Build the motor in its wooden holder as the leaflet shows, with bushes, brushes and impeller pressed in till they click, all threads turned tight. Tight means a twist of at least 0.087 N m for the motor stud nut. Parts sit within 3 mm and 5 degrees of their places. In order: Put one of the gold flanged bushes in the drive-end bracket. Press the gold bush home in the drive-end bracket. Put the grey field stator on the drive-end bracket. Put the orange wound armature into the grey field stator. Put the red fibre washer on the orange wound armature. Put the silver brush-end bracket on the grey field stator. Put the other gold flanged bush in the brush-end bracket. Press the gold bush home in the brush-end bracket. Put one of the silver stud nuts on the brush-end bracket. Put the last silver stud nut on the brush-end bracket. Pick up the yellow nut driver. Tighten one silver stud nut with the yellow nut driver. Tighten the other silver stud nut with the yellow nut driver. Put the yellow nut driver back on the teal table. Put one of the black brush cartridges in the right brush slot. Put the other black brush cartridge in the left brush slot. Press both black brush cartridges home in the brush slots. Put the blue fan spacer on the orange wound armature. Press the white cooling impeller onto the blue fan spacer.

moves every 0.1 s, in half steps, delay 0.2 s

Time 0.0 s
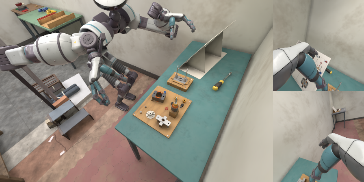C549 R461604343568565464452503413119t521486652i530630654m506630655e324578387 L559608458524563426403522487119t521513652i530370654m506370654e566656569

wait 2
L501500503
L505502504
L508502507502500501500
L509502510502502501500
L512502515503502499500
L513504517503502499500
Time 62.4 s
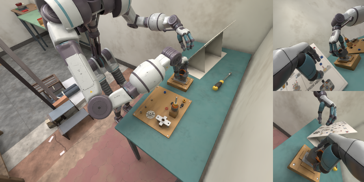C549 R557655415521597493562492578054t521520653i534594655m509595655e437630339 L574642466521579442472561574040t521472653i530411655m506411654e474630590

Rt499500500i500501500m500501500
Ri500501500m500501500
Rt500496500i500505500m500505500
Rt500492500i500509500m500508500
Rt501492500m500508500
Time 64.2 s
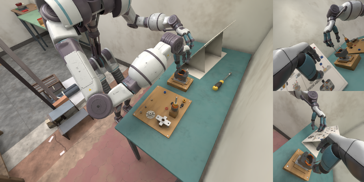C549 R555631410524597493561490578054t521521654i534595655m509594655e440620332 L574642466521579442472562574040t521472653i530411655m506411654e474630590

R461476397500500484500t500503500i500495500m500495500
R460484393497500488500t500503500
R463490394495500496500t500502499i499497499m500497499
R464492395494502501500t500507498i499496499m500496498
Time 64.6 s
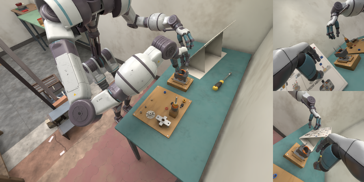C549 R547625390535594494560483579039t521528654i534587655m509587655e422617322 L573641466521579442473562574040t521472653i530411655m506411654e474630590

R466494394496502509500t500501500i499500500m500500499
R466496392500502516500i500501500
R466500392505500520500m500502501
R470508394509500523500i501501500
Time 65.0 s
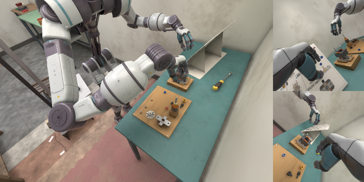C549 R540623369530595491561488578034t521530653i533585654m509585654e409610315 L573642466521579442472562574040t521472653i530411655m506411654e474630590

R473524411510500520500
R480542433508500516500
R487556459
R495560480500500504500
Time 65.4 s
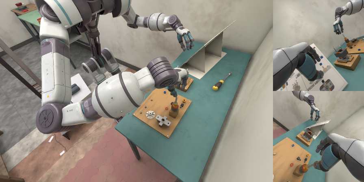C549 R534628351518598498562490578036t521529653i534586654m509586655e404607312 L573642466521579442472561574040t521472653i530411655m506411654e474630590

R497554495
R500538500
R500518500
hold
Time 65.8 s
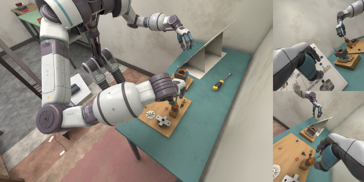C549 R533638348516599498562491578036t521530653i534586654m509586655e402610314 L573642466521579442472561574040t521472653i530411655m506411654e474630590

hold
hold
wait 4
R500508500
R501514502
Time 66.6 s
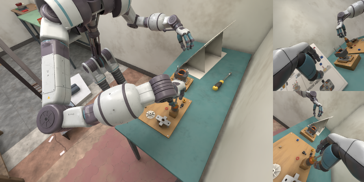C549 R533639348516599498562492578036t521530653i534586654m509586655e401610314 L573642466521579442472562574040t521472653i530411655m506411654e474630590

R501522502
R503524501
R500526500e497504502
R500522500e496502500
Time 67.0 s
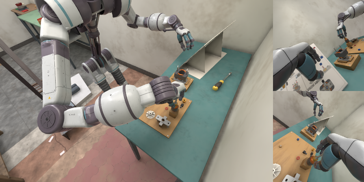C549 R533643348516599498562492578036t521530653i534586654m509586655e401612315 L573642466521579442472562574040t521472653i530411655m506411654e474630590

R499516498
R500510500
R500504500
hold
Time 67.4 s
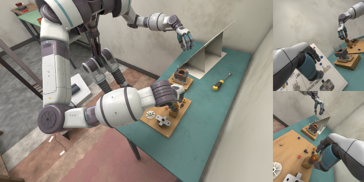C549 R533646348516599498562492578036t521530653i534586654m509586655e401612315 L573642466521579442472561574040t521472653i530411655m506411654e474630590

Rt500503500i500499500m500498500
Rt500506500i500496500m500495500
Rm500495500
Rt500505500i500496500m500495500
Rt500505500i500496500m500495500
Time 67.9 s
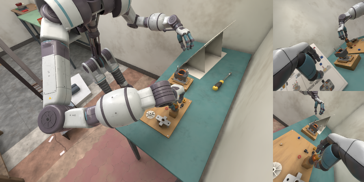C549 R533647348516599498562492578028t521534653i534583654m509582655e401612315 L573642466521579442472562574040t521472653i530411655m506411654e474630590

Ri500496500m500495500
Rt500505500i500496500m500495500
Rt500505500i500496500m500495500
Rt500500499i500496500m500495500
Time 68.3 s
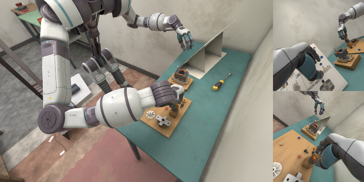C549 R533647348516599498562492578017t522539654i534578654m509576655e400612315 L573642466521579442472562574040t521472653i530411655m506411654e474630590

Ri500496500m500500499
Rt500502499i499500500m500499499
Rt501514497i499497499m500495498
Rt502523494i498493497m499490496
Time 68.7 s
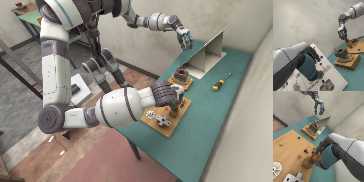C549 R533647348516599498562492578016t521538653i534575655m509574654e401612315 L573642466521579442472562574040t521472653i530411655m506411654e474630590

Rt502522494i499491497m499489496
Ri499490497
hold
hold
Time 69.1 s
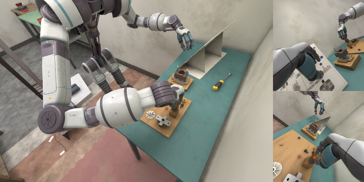C549 R533647348516599498562492578011t522543653i534576655m508573655e400612315 L573642466521579442472562574040t521472653i530411655m506411654e474630590

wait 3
R503502501
hold
hold
Rt502522492i497489496m500489495
Rt502524491i497487495m500487494
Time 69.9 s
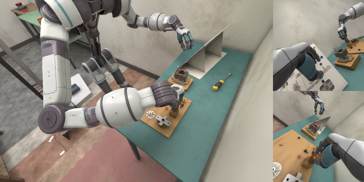C549 R533647348516599498562492578011t522543653i534576654m509573655e401612315 L573642466521579442472562574040t521472653i530411655m506411654e474630590

Rt502527489i497486495m499486493
R500496500
R500488500
R501466502t502524491i498487495m500488494
R502438503t502525491i498486495m500487494
R506420513498500497500t502526490i497485495
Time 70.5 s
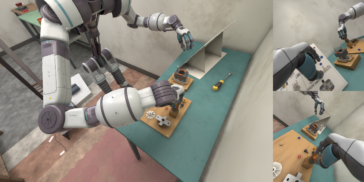C549 R533646348516599498562492578010t522544653i534576654m508573654e401612314 L573642466521579442472561574040t521472653i530411655m506411654e474630590

R510412531496500493500
R518420560493500485500m499486493
R525436583490502480500
R528456600491502477500
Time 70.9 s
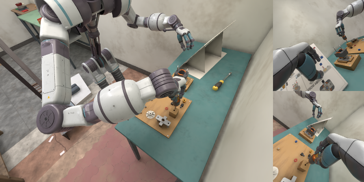C549 R535628354521598495562491578011t522544653i534576655m508573655e405608313 L573641466521579442472562574040t521472653i530411655m506411654e474630590

R533466607495500480500
R535474607501498486500e553518521
R536480609505498492500
R540480607506498499500
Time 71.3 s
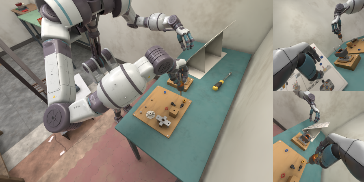C549 R542621375533594491561486578010t522544653i533576655m508573654e413611316 L573642466521579442472561574040t521472653i530411655m506411654e474630590

R539486610507498507500
R541488609508498516500
R543494608508498521500
R538508596505500520500
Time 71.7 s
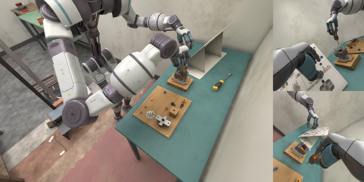C549 R549619394530595494561485578010t522544653i533576655m508573654e432613323 L573642466521579442472561574040t521472653i530411655m506411654e474630590

R529528578503500517500
R517546551502500511500
R507554524
R501550506
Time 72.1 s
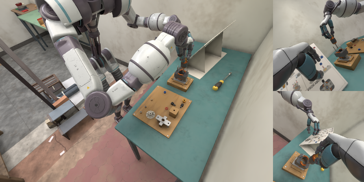C549 R556623413517599498562491578010t522544653i533576655m508573654e447614332 L574642466521579442472561574040t521472653i530411655m506411654e474630590

R497534499t501526490i498485494m500487494
R497518499
hold
hold
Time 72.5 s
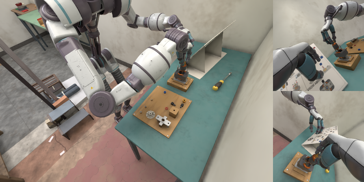C549 R557632414516599498562491578010t522543653i534576654m508573654e445618334 L573641466521579442472561574040t521472653i530411655m506411654e474630590

R500496500
hold
hold
hold
hold
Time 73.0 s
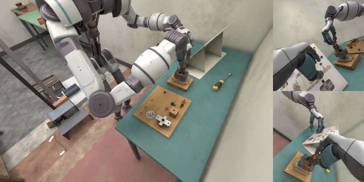C549 R557632414516599498562491578010t522543653i534576654m508573654e445619334 L573642466521579442472562574040t521472653i530411655m506411654e474630590

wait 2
R499498498501500502500
R498500497502500503500
R498504497
R499506498t500526490
R498510501
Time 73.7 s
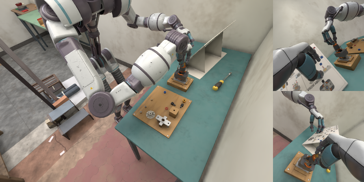C549 R556633414515599499562491578010t522543653i534576654m508573654e445619334 L573642466521579442472562574040t521472653i530411655m506411654e474630590

R498514501
R498520501
R500522500
R500522500
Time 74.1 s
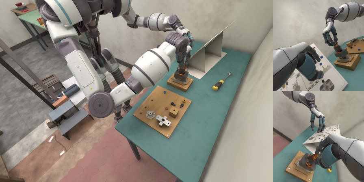C549 R556636414515599499562491578010t521543653i534575654m508573654e444620334 L573642466521579442472561574040t521472653i530411655m506411654e474630590

R500518500
R498512501
R498506501
hold
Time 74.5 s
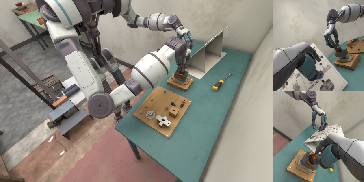C549 R556641414515599499562491578010t521543653i534575654m508573654e442622335 L573642466521579442472561574040t521472653i530411655m506411654e474630590

R500498500
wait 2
R500502500
R500506500
R498512501
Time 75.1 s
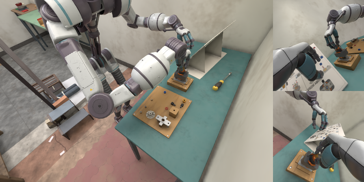C549 R556642414515599499562491578010t521543653i534575654m508573654e442622335 L573642466521579442472562574040t521472653i530411655m506411654e474630590

R498516501
R499518498
R499514498
R500508500
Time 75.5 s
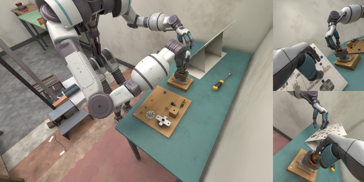C549 R556645414515599499562491578010t521543653i534575654m508573654e441624336 L573642466521579442472561574040t521472653i530411655m506411654e474630590

R500504500
R500502500
hold
hold
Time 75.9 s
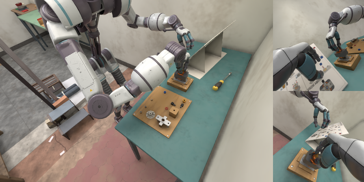C549 R556646414515599499562491578010t521543653i534575654m508573654e440624336 L573642466521579442472562574040t521472653i530411655m506411654e474630590

R500502500t500513496i498492497m500493497
Rt501500500i500499500m500499500
Rt500499500i500501500m500501500
hold
